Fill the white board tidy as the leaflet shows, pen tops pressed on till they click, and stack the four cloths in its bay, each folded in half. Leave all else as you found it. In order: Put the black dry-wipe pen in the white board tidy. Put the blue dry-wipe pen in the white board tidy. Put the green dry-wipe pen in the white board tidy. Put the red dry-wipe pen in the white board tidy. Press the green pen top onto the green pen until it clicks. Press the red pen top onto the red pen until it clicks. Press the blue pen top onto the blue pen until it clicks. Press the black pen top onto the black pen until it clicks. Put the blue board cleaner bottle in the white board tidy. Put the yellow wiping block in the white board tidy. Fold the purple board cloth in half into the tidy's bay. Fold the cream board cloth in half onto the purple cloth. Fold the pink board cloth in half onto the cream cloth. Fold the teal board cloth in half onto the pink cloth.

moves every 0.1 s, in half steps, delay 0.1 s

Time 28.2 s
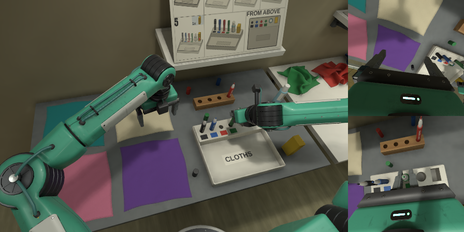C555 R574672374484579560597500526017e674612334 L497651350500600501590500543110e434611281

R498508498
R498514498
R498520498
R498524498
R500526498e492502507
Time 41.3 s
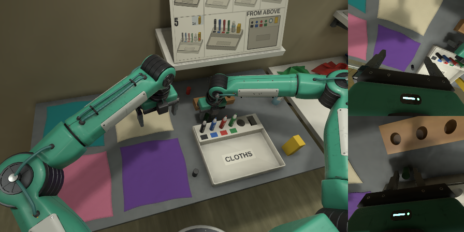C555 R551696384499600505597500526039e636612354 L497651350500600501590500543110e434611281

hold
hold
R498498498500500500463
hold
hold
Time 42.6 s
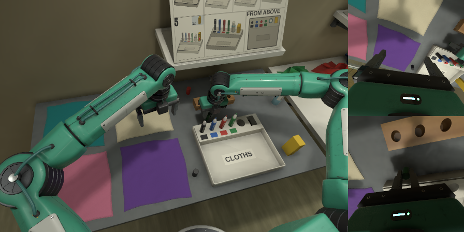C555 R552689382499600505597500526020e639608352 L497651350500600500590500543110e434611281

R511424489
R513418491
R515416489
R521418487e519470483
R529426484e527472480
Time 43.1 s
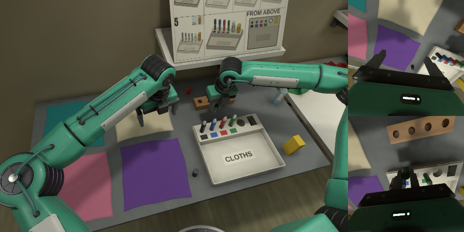C555 R555668379499600505597500526020e645600348 L497651350500600500590499543110e434611281

R543446479e539486478
R556468473e554500475
R564484470500500500500e560510474
R564494470e560512472
R548506477e541514480
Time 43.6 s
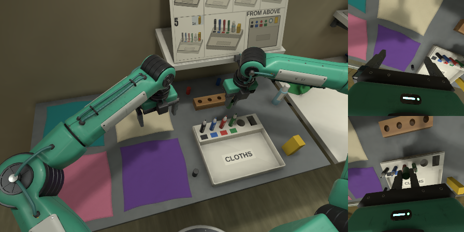C555 R568658374498600505597500526020e657599341 L497651350500600500590499543110e434611281

R525514486
R508516495
R502514498
hold
hold
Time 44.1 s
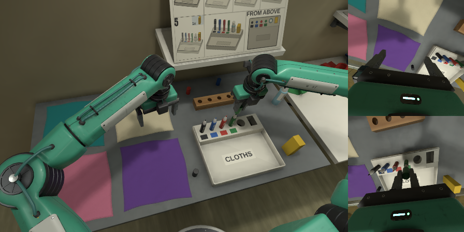C555 R575662371499600505597500526020e664602338 L497651350500600500590499543110e434611281

hold
hold
R498502496
R498506496
R498512496
R498516496
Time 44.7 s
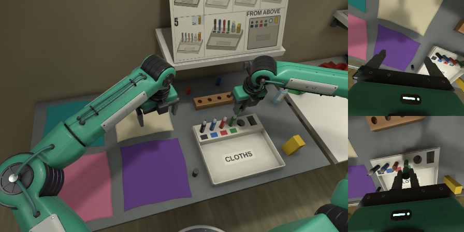C555 R575663370498600505597500526020e664603339 L497651350500600501590500543110e434611281

R498518498
R498518498
R498518498
R500518498
R500514496
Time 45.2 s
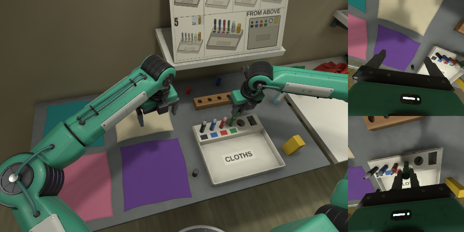C555 R575668370499600505597500526020e664605339 L497651350500600501590500543110e434611281

R498510496
R498510498
R500514498
R500514498
R500516498
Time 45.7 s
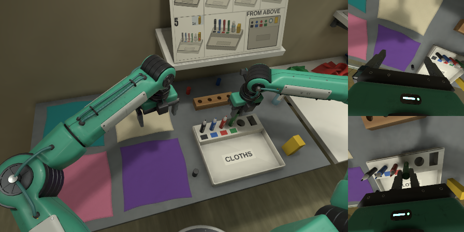C555 R575670370499600505597500526020e664606340 L497651350500600501590499543110e434611282

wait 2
R500508498
R500502498
R500492498
R500486498
R498486498
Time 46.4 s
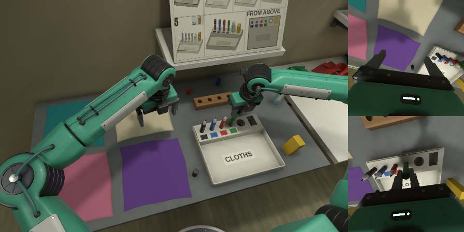C555 R575670370499600505597500526020e664606340 L497651350500600500590500543110e434611282

hold
hold
hold
R500504498e496496502
R500510498
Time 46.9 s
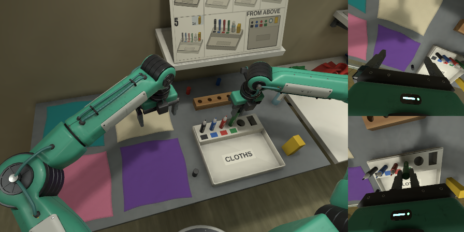C555 R575669370499600505597500526020e664605340 L497651350500600501590500543110e434611281

R498508498
R498502498
hold
hold
R498498498502500500514
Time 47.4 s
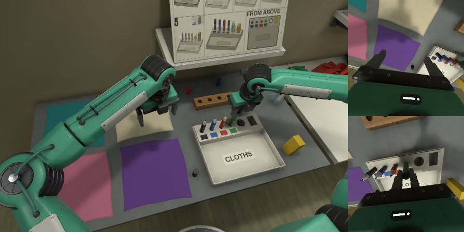C555 R575670370499600505597500526020e664605340 L497651350500600501590500543110e434611281

hold
hold
R500498496
hold
hold
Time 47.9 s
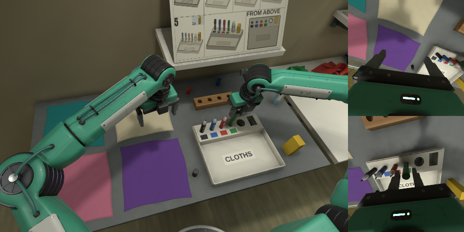C555 R575670370499600506597500526034e664605340 L497651350500600500590500543110e434611281

hold
R498482498
R498466500
R492452502498500500500
R484448505500500500500
R473466514514500503500
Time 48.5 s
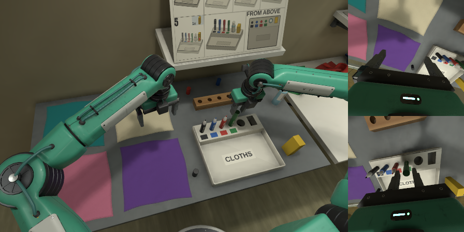C555 R574662371498600505597500526034e662602340 L497651350500600501590500543110e434611281

R463488522526500508503e482486505
R454502527529500510500e475486509
R446504531532500508504
R442504534534500508500
R440506534533500510500
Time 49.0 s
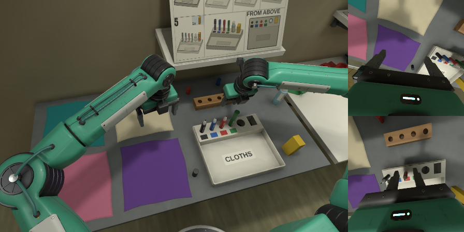C555 R562661379492595529597500526039e655599342 L497651350500600501590500543110e434611281

R444506531531500510500
R448504531531498510500
R448506531532500508500
R448510533528500508503
R444520539518500505500e443506523
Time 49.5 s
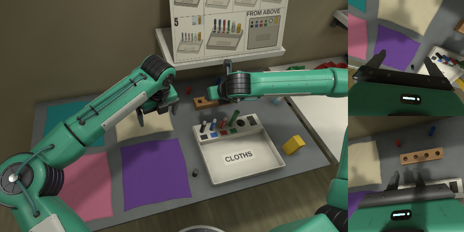C555 R548662388486583553597500526039e647599347 L497651350500600501590500543110e434611281

R439528544508500502500e428510526
R437534548504500502500e428518526
R441538548504500502500
R457540547504500500500
R473540546
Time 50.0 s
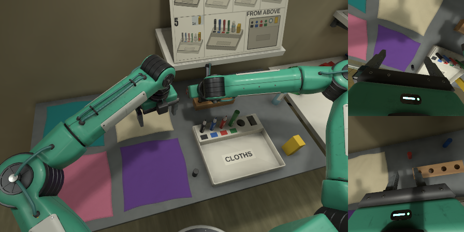C555 R532671401484578561597500526042e629602353 L497651350500600500590500543110e434611281

R489542547
R501542546
R513540545
R520540541
R520530529
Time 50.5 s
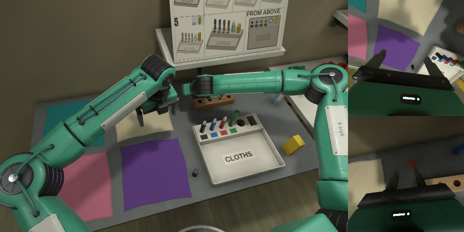C555 R529683415484577561597500526042e623610356 L497651350500600501590499543110e434611281

R517520517
R509508509
hold
hold
hold
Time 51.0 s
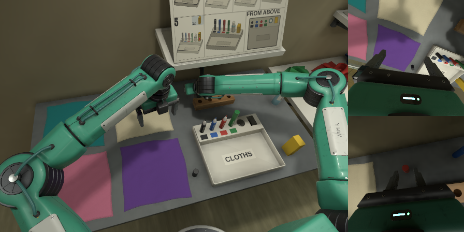C555 R533688420484577562597500526042e625614357 L497651350500600501590499543110e434611281

R495514510502500502497
R493530524502500502494
R492536528
R493532524
R495518514
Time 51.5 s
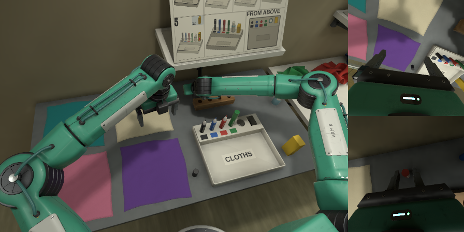C555 R531696426483577562597501526036e621619358 L497651350500600500590500543110e434611281

hold
hold
hold
R500498498500500500464
hold
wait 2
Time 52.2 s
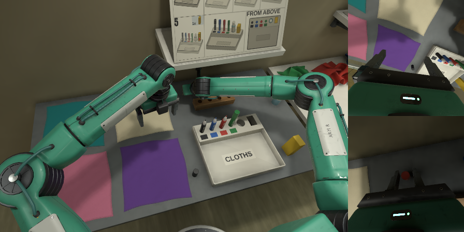C555 R531697426483577562597501526036e620619358 L497651350500600501590499543110e434611281

hold
hold
hold
hold
R498486494e492490500
R495476490
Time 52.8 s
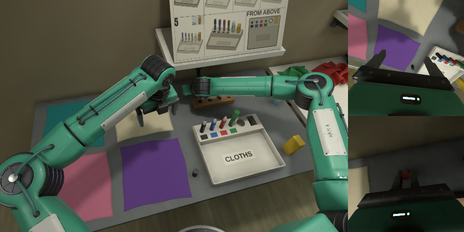C555 R531696426483577562597501526021e620619358 L497651350500600500590499543110e434611281

R489466479502500498500
R484460467
R477454452
R472454440
R478452435
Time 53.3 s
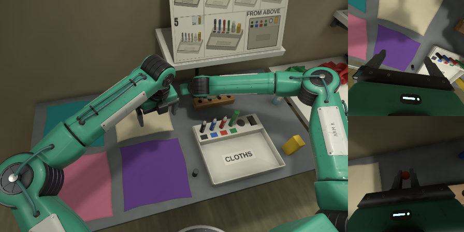C555 R527686418483576563597500526020e620613357 L497651350500600500590500543110e434611281

R488450433
R500446434
R512446437
R529448446
R547452455e549468483
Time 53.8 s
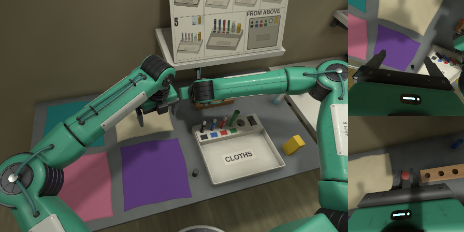C555 R527671399483576563597500526020e625603354 L497651350500600501590499543110e434611281

R557454459
R561456460
R563462458
R563470458
R559478456
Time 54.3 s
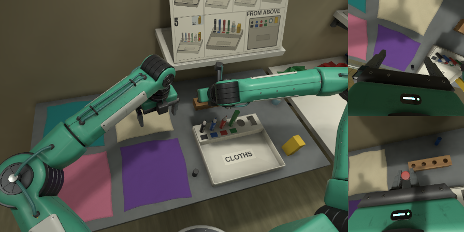C555 R542661388483576563597500526020e640598349 L497651350500600501590499543110e434611281

R555486451
R553490449e552500477
R553494449e550502475
R551496451
R547498455
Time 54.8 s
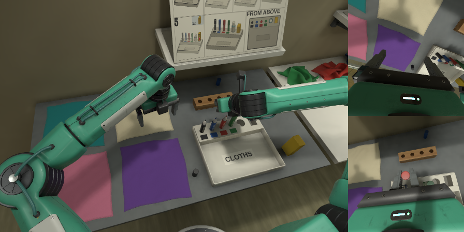C555 R559658374483576563597500526020e659599340 L497651350500600500590499543110e434611281

R532508468
R517516483
R506518492
R500514496
R498506498
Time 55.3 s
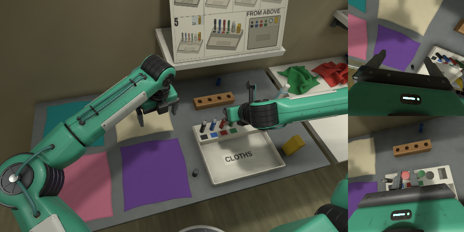C555 R564662369483576563597500526020e664602338 L497651350500600500590499543110e434611281

hold
hold
R500502498
R500508498
R500514498
R498516498
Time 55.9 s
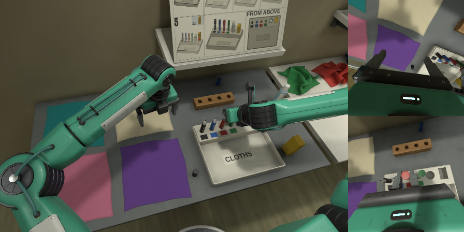C555 R564663370483576563597500526020e664603339 L497651350500600501590500543110e434611281

R498518498
R498520496
R500518496e494502506
R500514498
R500510498
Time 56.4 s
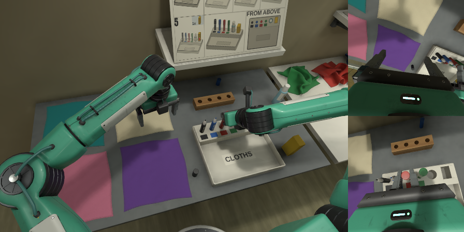C555 R564669370483576563597500526020e663604340 L497651350500600501590500543110e434611281

R500508498
R498506498
R498506498
R500510500
R500512502
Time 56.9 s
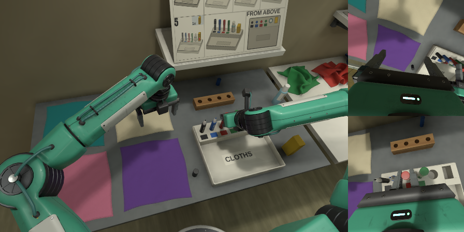C555 R563671370483576563597500526020e662605341 L497651350500600501590499543110e434611281

R500512500
hold
hold
R502506498
R502498496
R500490496
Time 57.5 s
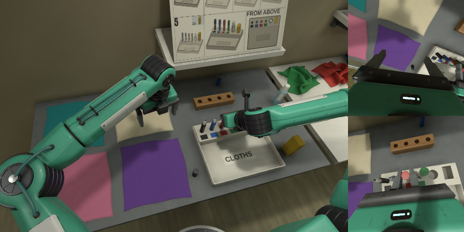C555 R563671370483576563597500526020e662605341 L497651350500600500590500543110e434611282

R500484496
R500486496
hold
hold
hold
R498506498
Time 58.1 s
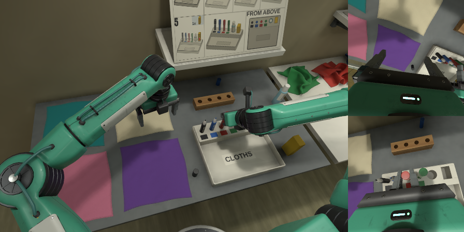C555 R564669370483576563597500526020e663605340 L497651350500600501590500543110e434611281

R498512498
hold
R500500496
hold
R500498498498500500500
